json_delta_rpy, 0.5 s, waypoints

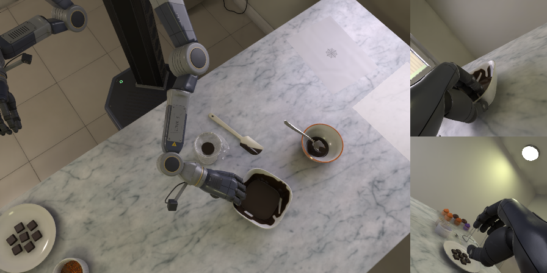R 547 -123 178, 69 40 -60, 52 30 80, 32, tips 15 23 124, 21 70 126, 4 70 125, -13 71 122, -28 73 110. L 641 528 50, 9 50 -86, -16 -85 -51, 2, tips 16 -37 124, 22 -56 126, 5 -52 124, -13 -52 122, -27 -56 109. Camera 799 465 1003, -34 -6 -94, -15 99 -1

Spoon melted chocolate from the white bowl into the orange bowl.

{"right": {"position": {"x": 0.2, "y": 0.7, "z": -0.1}, "thumb": {"thumb_x": 0.1, "thumb_y": 0.2, "thumb_z": 0.8}, "index": {"index_x": 0.0, "index_y": 0.1, "index_z": 0.0}, "middle": {"middle_x": 0.0, "middle_y": 0.1, "middle_z": 0.0}, "ring": {"ring_x": 0.0, "ring_y": -0.4, "ring_z": 0.0}, "little": {"little_x": 0.1, "little_y": -0.6, "little_z": 0.0}}, "left": {"position": {"x": 0.3, "y": 0.1, "z": -1.5}, "grip": 0.29, "thumb": {"thumb_x": -0.7, "thumb_y": 14.3, "thumb_z": 0.2}, "index": {"index_x": 0.1, "index_y": -14.8, "index_z": 0.0}, "middle": {"middle_x": 0.0, "middle_y": -17.9, "middle_z": 0.9}, "ring": {"ring_x": 0.1, "ring_y": -12.5, "ring_z": 0.0}, "little": {"little_x": -0.8, "little_y": -15.8, "little_z": -0.1}}}
